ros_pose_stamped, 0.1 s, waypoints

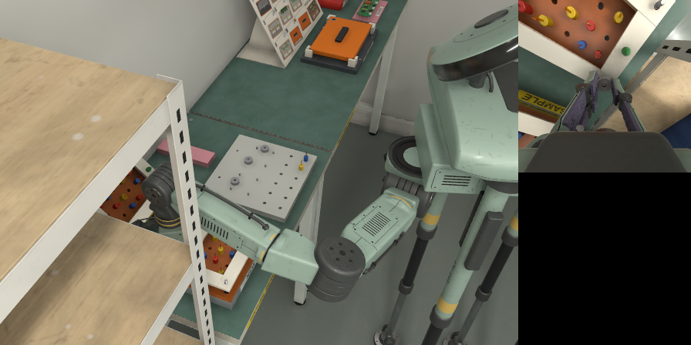R 747 177 81, 0 0 -100, -22 98 0, 22. Base. Camera 501 898 1094, 6 -71 -71, -100 -8 0
pose: {position: {x: 0.7466, y: 0.1766, z: 0.0811}, orientation: {x: -0.110, y: 0.994, z: 0.000, w: 0.001}}
gripper: {position: 0.0220}
base: {forward: 0.0000, left: 0.0000, turn_left: 0.000}

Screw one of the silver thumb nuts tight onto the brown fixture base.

pose: {position: {x: 0.7467, y: 0.1768, z: 0.0800}, orientation: {x: 0.033, y: 0.999, z: 0.000, w: 0.000}}
gripper: {position: 0.0322}
base: {forward: -0.0001, left: 0.0006, turn_left: 0.000}
